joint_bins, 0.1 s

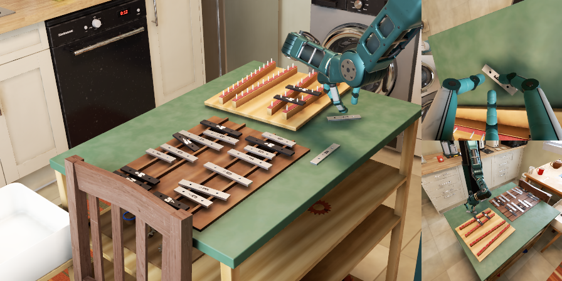R joints -4 28 63 -60 -111 -81, 483 -113 49, -13 -35 -93, 29 88 -37, 30, tips 0 -24 153, 20 12 152, -21 12 153. Torso joints 755. Base. Camera -758 879 802, 80 -36 -48, -43 -90 -5

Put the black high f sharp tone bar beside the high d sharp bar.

125 126 142 124 128 115 88 128 124 128 131 130 128 124 130 128 128 128 128 128
